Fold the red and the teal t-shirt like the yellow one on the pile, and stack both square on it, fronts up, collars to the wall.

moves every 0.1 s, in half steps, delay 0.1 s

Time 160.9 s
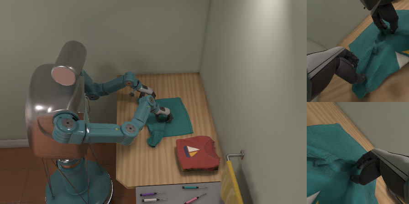C545 R520857572500600500598500519021t516532622i521567624m504570624e473799498 L495853609500600500402500478036t516478624i521428625m504426625e409840616

Rt501509498i500493499 Lt501487498i500507499m500503499
Rt500501501i500498500m500497500 Lt501482496i499511498m500505499
Rt499496502i500501501 Lt501487497
Rt499494502i500502501 Lt500490497i500508498m500506499
R498500499t499489503i500506502m500502501 Lt500498500i500503500m500504500
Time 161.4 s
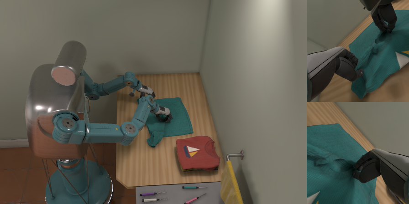C545 R520857572500600500598500519012t516537622i521562624m504565624e473799498 L495853609500600500402500478010t517461621i520439623m504432624e409840616

Ri500504502m500500502 Lt500497500i500503500m500504500
R497500501m500500501
Rt500499501m500500501 Lt500501501i500501500
R497500501t500501500i500499500m500499500 Lt500499500i500502500m500502500
Rt500506499i500496499m500498499 Lt499501501i500500501
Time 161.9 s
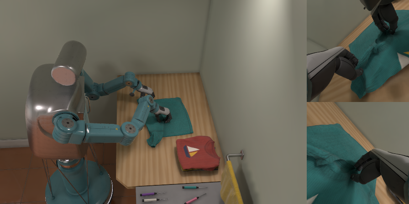C545 R520857572500600500598500519022t515529624i521566626m504566626e473799497 L495853609500600500402500478005t516460621i520442623m504436624e409840616

R498502499t500502500i500496500m500497500 Lt500495499i500504500m500503500
R498502499t500502500i500498500m500499500 Lt500492497i500506498m500504499
R498500499t501508498i500495498m500497499 Lt501492498m500504499
Rt501515495i499490496m500494498 Lt500496499i500504499m500502500
Rt501516495i499490497 Lt500500501i500502500m500500501
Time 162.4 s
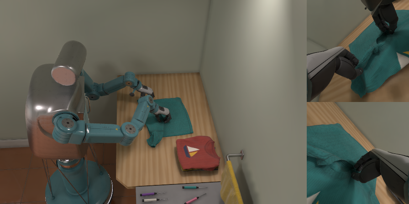C545 R519857572500600500598500519007t516539622i521559623m504562624e473799497 L495853609500600500402500478001t516458622i521443624m504441624e409840616

Lt500499500i500503500m500500501
Ri500495499m500498500 Lt500492497i500507497m500503499
R498500499t501508497i500493498m500498499 Lt501490496i500508497m500504498
Rm500497500 Lt501489496i499509497m500504499
Ri500492497 Li499509497
R497500501t501509497m500498500
